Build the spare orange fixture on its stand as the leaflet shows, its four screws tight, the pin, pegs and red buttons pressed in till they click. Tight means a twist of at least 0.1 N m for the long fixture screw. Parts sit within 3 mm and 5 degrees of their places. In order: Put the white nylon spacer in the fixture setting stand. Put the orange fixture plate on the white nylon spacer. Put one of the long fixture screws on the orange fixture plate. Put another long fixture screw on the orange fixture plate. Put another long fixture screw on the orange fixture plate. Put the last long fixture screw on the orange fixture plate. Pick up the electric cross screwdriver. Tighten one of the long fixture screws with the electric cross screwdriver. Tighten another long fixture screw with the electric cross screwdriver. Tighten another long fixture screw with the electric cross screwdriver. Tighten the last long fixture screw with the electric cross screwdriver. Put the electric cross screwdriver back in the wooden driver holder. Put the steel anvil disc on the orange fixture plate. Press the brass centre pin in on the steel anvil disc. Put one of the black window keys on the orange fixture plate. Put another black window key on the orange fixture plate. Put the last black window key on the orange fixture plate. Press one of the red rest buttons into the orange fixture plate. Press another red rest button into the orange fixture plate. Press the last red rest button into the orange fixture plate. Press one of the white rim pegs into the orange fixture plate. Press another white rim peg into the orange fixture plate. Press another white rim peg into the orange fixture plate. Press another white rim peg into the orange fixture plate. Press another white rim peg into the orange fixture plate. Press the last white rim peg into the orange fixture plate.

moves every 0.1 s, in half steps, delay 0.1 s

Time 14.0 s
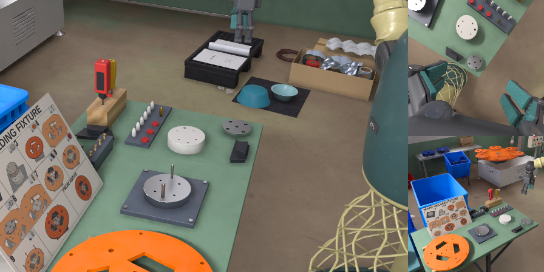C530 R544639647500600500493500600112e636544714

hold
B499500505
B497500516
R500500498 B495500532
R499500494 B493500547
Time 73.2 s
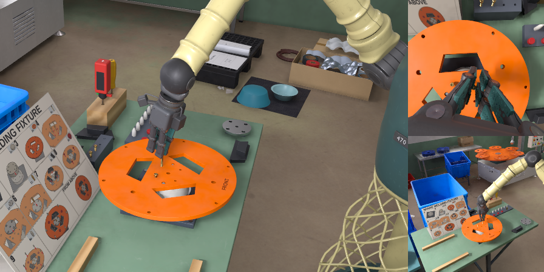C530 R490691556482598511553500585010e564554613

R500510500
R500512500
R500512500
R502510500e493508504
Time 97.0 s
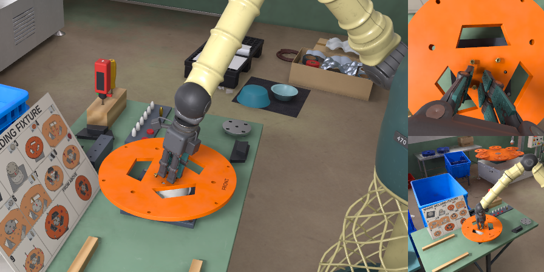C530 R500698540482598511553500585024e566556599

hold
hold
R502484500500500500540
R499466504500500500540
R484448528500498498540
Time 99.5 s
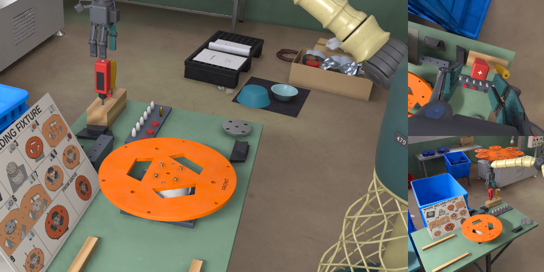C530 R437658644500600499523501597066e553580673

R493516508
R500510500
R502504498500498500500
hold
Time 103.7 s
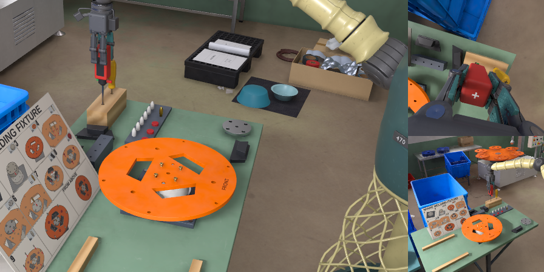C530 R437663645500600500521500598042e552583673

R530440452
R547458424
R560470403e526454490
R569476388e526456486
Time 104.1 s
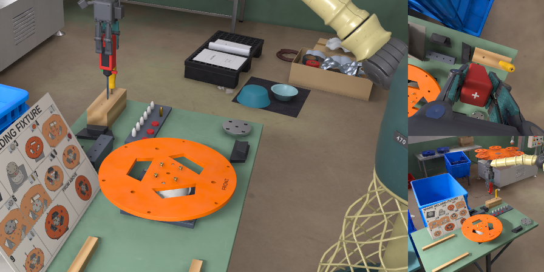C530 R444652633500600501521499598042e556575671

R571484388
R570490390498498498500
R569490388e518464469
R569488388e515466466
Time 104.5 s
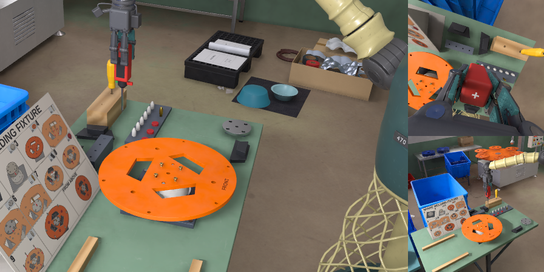C530 R459649608500600500520500598042e562565666

R571488388e515466458
R571488386e514466452
R569488388e513468448
R565490395e513472448
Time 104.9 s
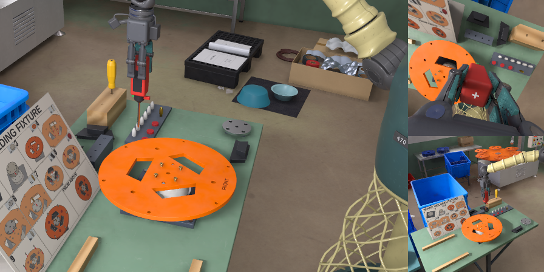C530 R475647584500600500520500598042e565557657

R560494403e510476451
R553498415e507482456
R546502428e505486460
R535508445e503492467
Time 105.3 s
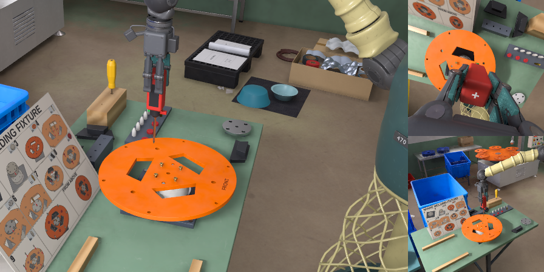C530 R487647564500600500520500598042e568551646

R527512457e500496473
R520514469e498500480
R512516481e495502487
R506516490
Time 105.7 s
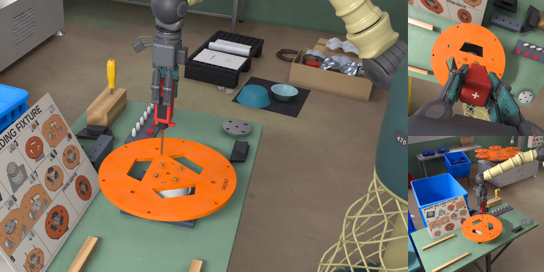C530 R492650555500600500520500598042e568550640

R503512497
R502508498
hold
R502498500
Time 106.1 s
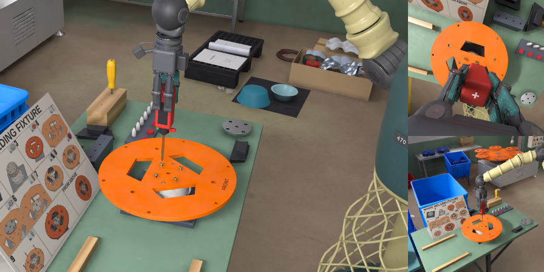C530 R493653554500600500520500598042e567550638

hold
hold
hold
hold
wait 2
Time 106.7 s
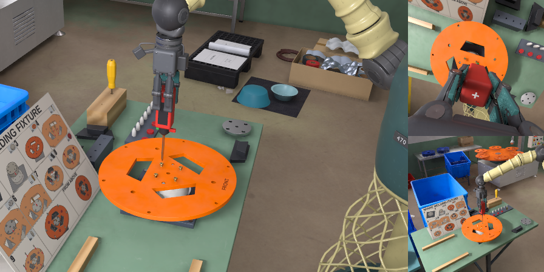C530 R493653554500600500520500598042e567550638

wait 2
R500502500
R498510498500500498500
R498514498
R500512500
R504510499
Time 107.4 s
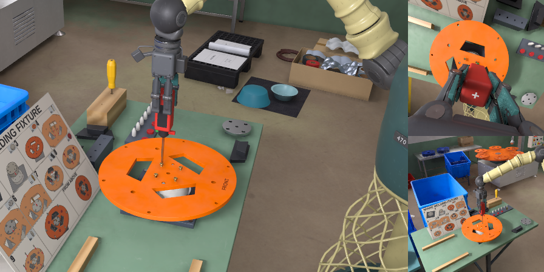C530 R492655554501600500520500598042e566551638

R504510499
R500512498
R498514500
R500516500
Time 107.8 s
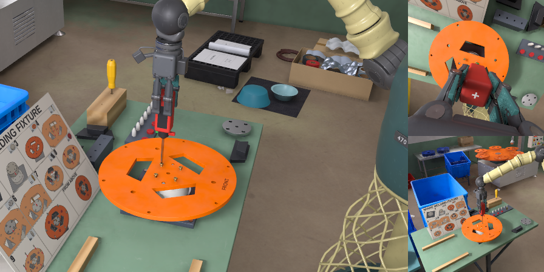C530 R493656554500600500520500598042e566551637

hold
hold
hold
hold
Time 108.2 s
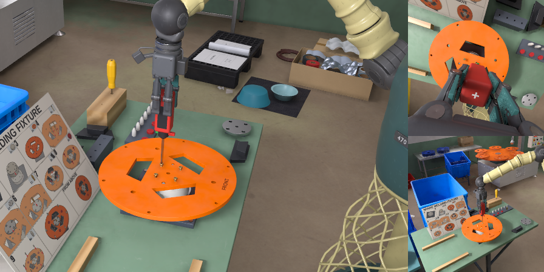C530 R493656554500600500520500598042e566551637

hold
hold
R500516500
hold
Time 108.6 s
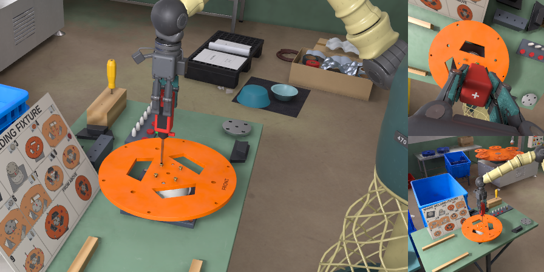C530 R492656554500600500520500598042e566551637

hold
hold
R502516500
hold
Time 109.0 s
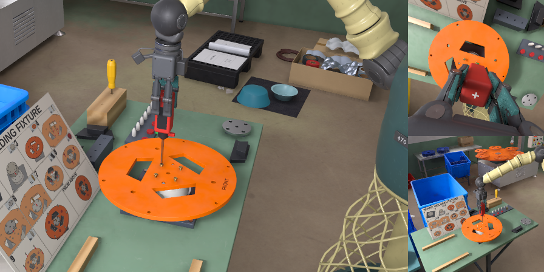C530 R492656554500600500520500598042e566551637

R500516500
hold
hold
hold
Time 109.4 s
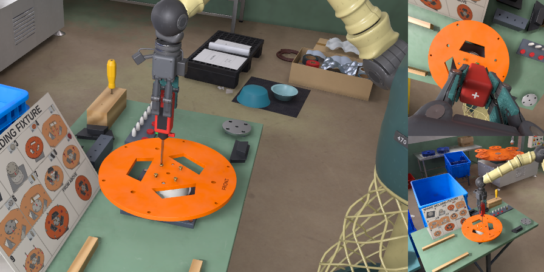C530 R492657554500600500520500598042e566551637

R502516500
hold
R500516500
hold
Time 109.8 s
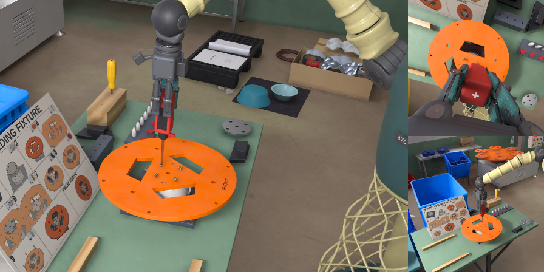C530 R493657554500600500520500598042e566551637

R500516500
hold
hold
hold
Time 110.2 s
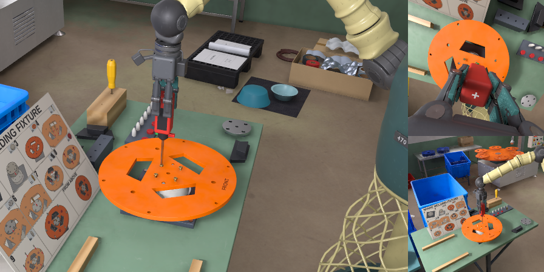C530 R492657554500600500518500598042e566552637

hold
hold
R500518500
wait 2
R500506500
R500494500
R500480500
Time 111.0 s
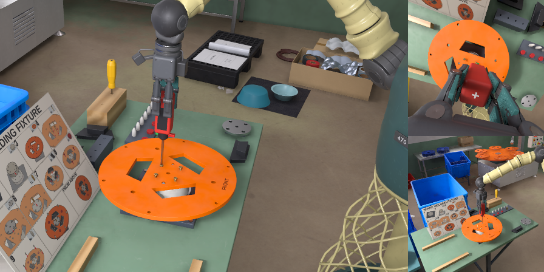C530 R493657554500600500519500598042e566552637

R503468497
R510466488
R521464475
R533462456e509488484
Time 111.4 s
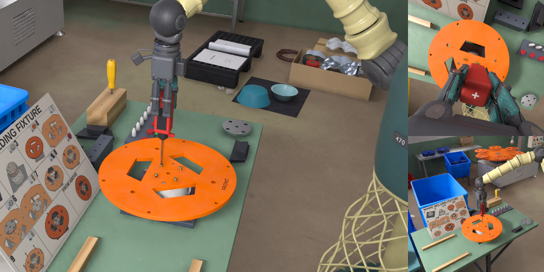C530 R492657554501600501519499598042e567551636

R542462441e507492484
R535490453
R520506463
R516502472
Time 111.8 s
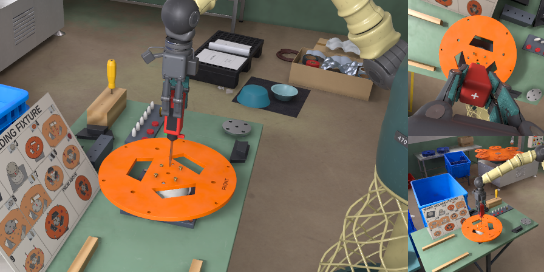C530 R499651545500600500520500598042e569548631

R518498478
R513498487
R507502492
R502504498
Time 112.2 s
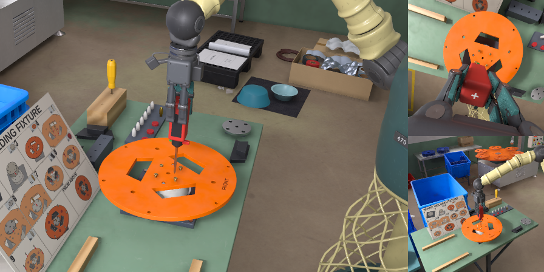C530 R503652539501600500520500598042e570548627

hold
hold
hold
hold
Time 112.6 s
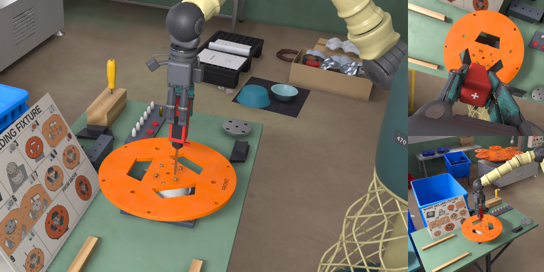C530 R503653539501600500520500598042e569548627

hold
hold
hold
R500498500
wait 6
R502498500
R502498500498502498500
R502498500497502497500
R502498500
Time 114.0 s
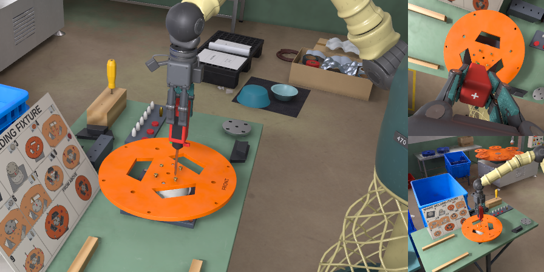C530 R503653539502600499521501598042e569548627

hold
hold
hold
hold
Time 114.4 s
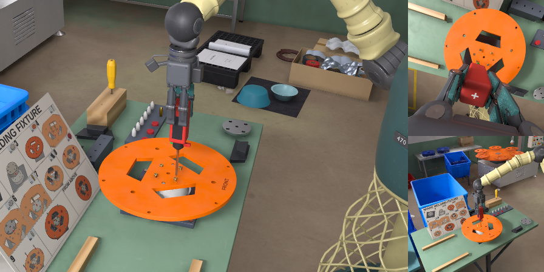C530 R503654539502600498521501598042e569548628

hold
R502504500
R502510500
R502512498
R502512498
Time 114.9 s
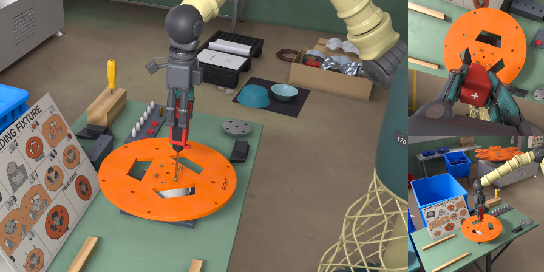C530 R503655539502600498521501598042e568549628

R504512499
R502514500
hold
R500516500
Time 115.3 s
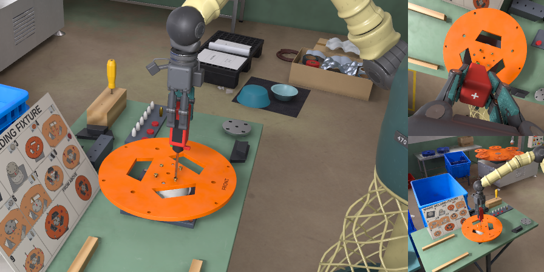C530 R503656538501600499521501598042e569548627

hold
hold
hold
R500516500
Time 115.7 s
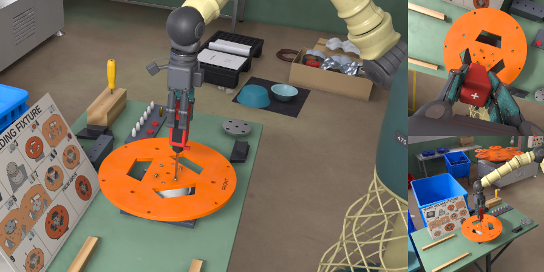C530 R503656538501600499521501598042e569548627

hold
hold
R502516500
hold
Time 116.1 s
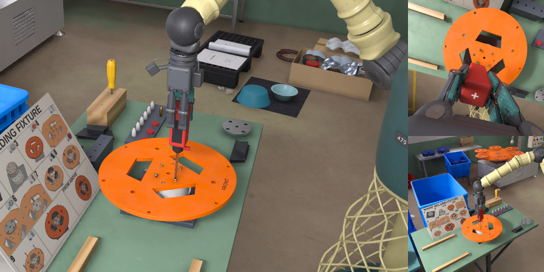C530 R503656538502600499521501598042e568549627

hold
R500516500
hold
hold
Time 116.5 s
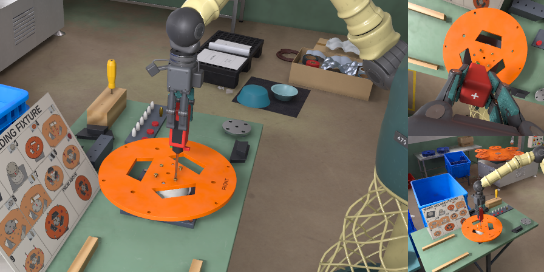C530 R503656538501600499521501598042e568549627

R502516500
R502516500
hold
R500516500
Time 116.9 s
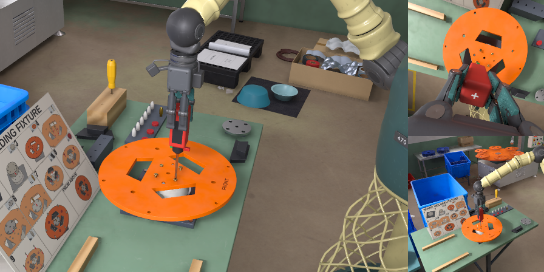C530 R503657538501600499521501598042e568549627

R500516500
hold
R502516500
R502516500
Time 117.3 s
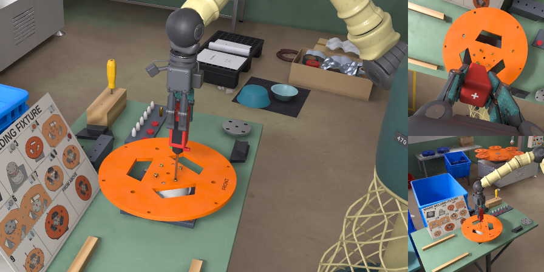C530 R503657538501600498521501598042e568549627

hold
R500516500
hold
R502518502
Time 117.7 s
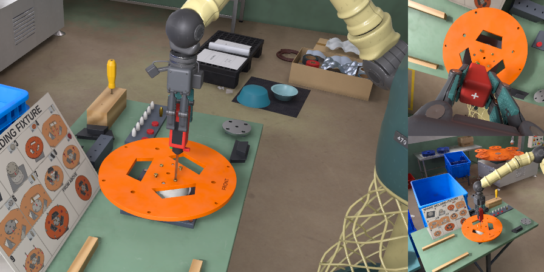C530 R503657538502600499519501598042e568549626

hold
hold
R500516500
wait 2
R500506500
R500494500
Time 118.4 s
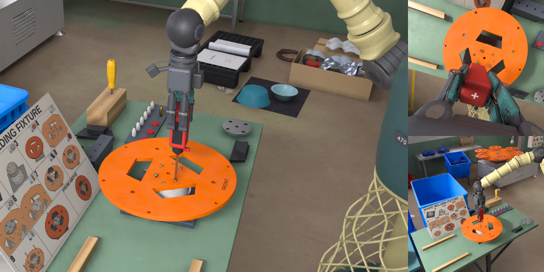C530 R503657538501600499519501598042e568549627

R502480500
R503468503
R505464515
R511464530
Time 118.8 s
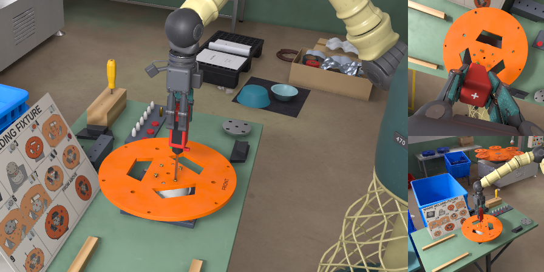C530 R503657538502600499519501598042e569549627

R514462544
R512486546e510492537
R504504538
R503504530
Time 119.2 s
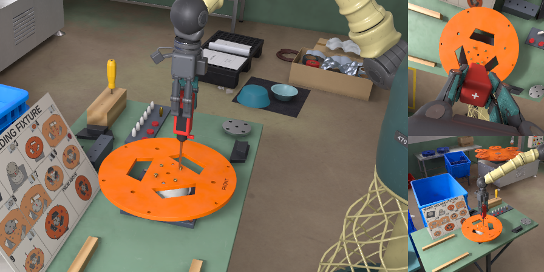C530 R505652547502600498521501598042e572546635

R506500519
R507500511
hold
R498502502
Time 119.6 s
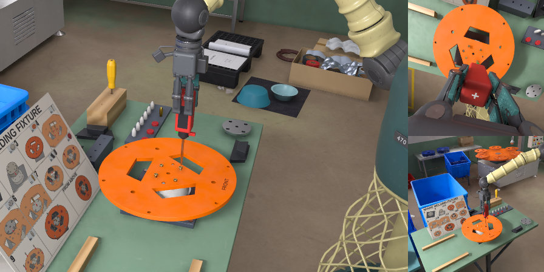C530 R506653552502600498521501598042e573546639

hold
hold
hold
hold
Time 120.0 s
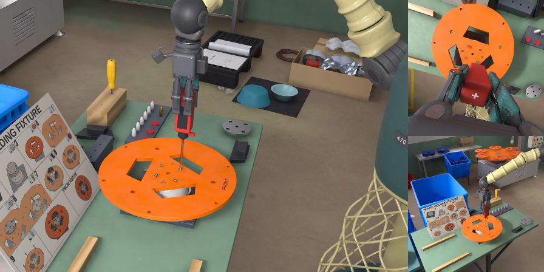C530 R505653552502600498521501598042e573546639

hold
hold
R502498500
R502504498
R502510498
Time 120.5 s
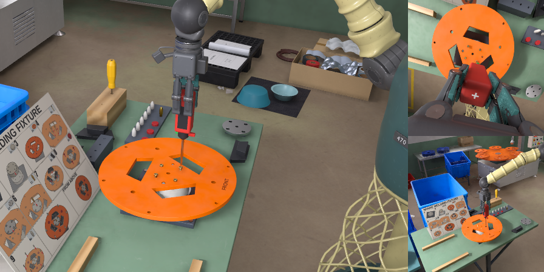C530 R506654552502600498521501598042e573546639

R502512498
R502510498
R502512498500500498500
hold
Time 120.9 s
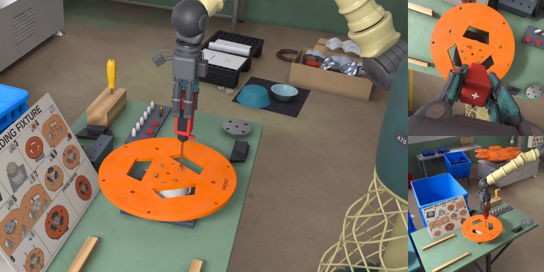C530 R506655552502600499521500598042e572546637

R502514500
hold
R502514500
hold
